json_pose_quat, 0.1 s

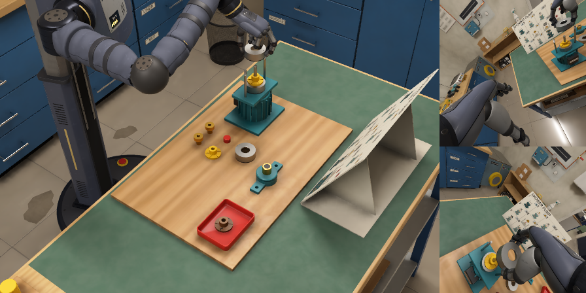R 563 -35 266, 0 0 -100, 100 9 0, 53, tips 15 12 124, 24 80 125, 6 80 125, -10 42 56, -22 42 51. L 392 329 331, 0 0 -100, -99 17 0, 96, tips 15 12 123, 21 -106 124, 4 -106 125, -13 -107 122, -28 -104 102. Base. Camera 908 -1399 1261, -23 68 -70, 96 29 -3
{"right": {"position": [0.563, -0.035, 0.266], "rotation": [0.001, 0.675, 0.738, -0.002], "gripper": 0.053, "thumb": [0.015, 0.012, 0.124], "index": [0.024, 0.080, 0.125], "middle": [0.006, 0.080, 0.125], "ring": [-0.010, 0.042, 0.056], "little": [-0.022, 0.042, 0.051]}, "left": {"position": [0.392, 0.329, 0.331], "rotation": [0.001, 0.644, -0.765, -0.002], "gripper": 0.096, "thumb": [0.015, 0.012, 0.123], "index": [0.021, -0.106, 0.124], "middle": [0.004, -0.106, 0.125], "ring": [-0.013, -0.107, 0.122], "little": [-0.028, -0.104, 0.102]}, "base": [0.000, 0.000, 0.000]}

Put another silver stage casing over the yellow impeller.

{"right": {"position": [0.563, -0.029, 0.251], "rotation": [0.001, 0.675, 0.738, 0.000], "gripper": 0.038, "thumb": [0.016, 0.030, 0.122], "index": [0.023, 0.071, 0.124], "middle": [0.006, 0.071, 0.124], "ring": [-0.011, 0.043, 0.056], "little": [-0.021, 0.041, 0.052]}, "left": {"position": [0.392, 0.328, 0.331]}}
